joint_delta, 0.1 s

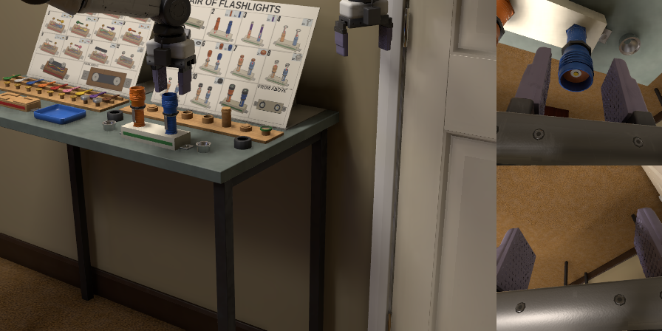R joints -48 3 0 132 0 -84 0, 104 -251 207, 0 -3 -100, 4 -100 3, 94. L joints 6 39 -70 110 19 -76 26, 203 161 131, 0 -1 -100, -68 -73 1, 49. Torso joints 761. Base. Camera -1505 541 609, 89 -29 -36, -31 -95 -1

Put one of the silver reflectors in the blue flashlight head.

L496506501537496472511500 B500500500
